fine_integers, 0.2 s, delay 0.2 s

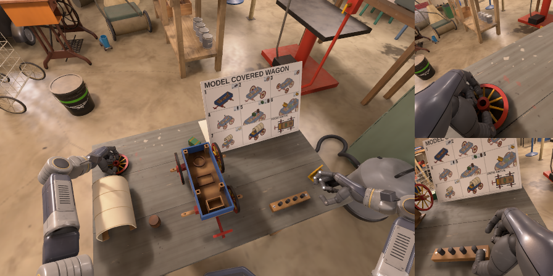R 400 -293 68, 6 76 -64, 100 -9 0, 20, tips 17 22 107, 17 71 108, 7 43 75, -10 40 66, -22 39 59. L 639 402 8, -2 -41 -91, -100 4 0, 20, tips 17 -22 106, 17 -71 107, 6 -44 74, -10 -41 66, -21 -39 60. Base. Camera 204 122 731, 57 -10 -81, -16 -99 2
40019,-29276,6810,-17876,-16364,-8262,1979,1704,2241,10682,1679,7108,10760,651,4332,7455,-992,4033,6628,-2165,3872,5943,63914,40180,799,19457,-20225,4110,2022,1659,-2224,10587,1696,-7134,10742,626,-4358,7412,-975,-4061,6626,-2147,-3923,5957,0,0,0

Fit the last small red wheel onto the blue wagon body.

40046,-29262,6795,-17876,-16361,-8260,2038,1626,2243,10691,1677,7101,10765,653,4334,7422,-996,4051,6591,-2122,3918,5910,63917,40154,608,19464,-20219,4080,1381,1674,-2625,10684,1700,-6628,10735,627,-4361,7384,-976,-4064,6640,-2137,-3859,5901,-15,-17,1
